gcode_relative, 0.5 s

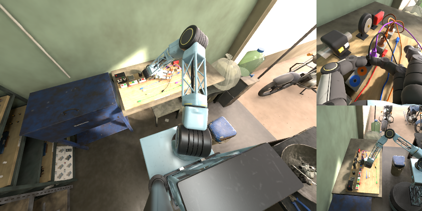R 834 -173 56, 46 -73 -51, -82 -56 6, 5, tips 0 -18 157, 30 98 175, 0 11 160, -30 95 176. Camera 4 181 850, 48 -17 -86, -33 -94 0

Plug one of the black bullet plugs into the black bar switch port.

G91 G1 X-0.2 Y-0.5 Z0.3 A0.0 B0.0 C0.0 S18.9
M100 (thumb) 0.0 -12.3 5.6
M100 (index) 0.0 17.5 -12.5
M100 (middle) 0.0 23.1 10.0
M100 (ring) 0.0 16.3 -12.0
